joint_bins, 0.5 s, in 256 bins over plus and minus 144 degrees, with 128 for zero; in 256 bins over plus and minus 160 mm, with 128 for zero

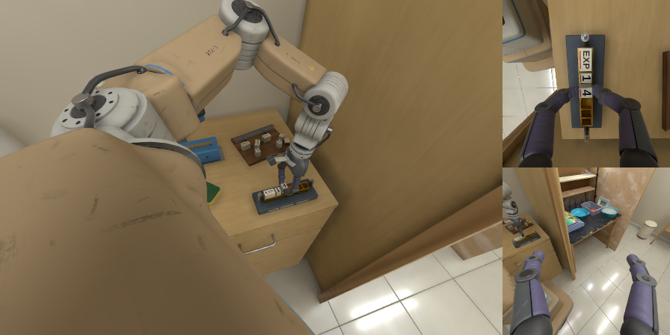R joints 104 135 -45 142 -52 50 -160, 220 -381 445, 76 48 -44, 53 -85 0, 126, tips 0 -74 146, 0 74 147. L joints 101 38 -121 104 -71 9 50, 333 313 78, -17 5 -98, 24 97 1, 14, tips 0 15 145, 0 -16 146. Torso joints 525. Base. Head 58 50. Camera 58 65 590, 34 55 -76, 85 -53 0

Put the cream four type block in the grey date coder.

128 128 128 128 128 128 128 255 128 128 128 128 128 128 127 128 128 127 129 127 128 0 128 128 128 128 128 128 128 128 128 128 128 128
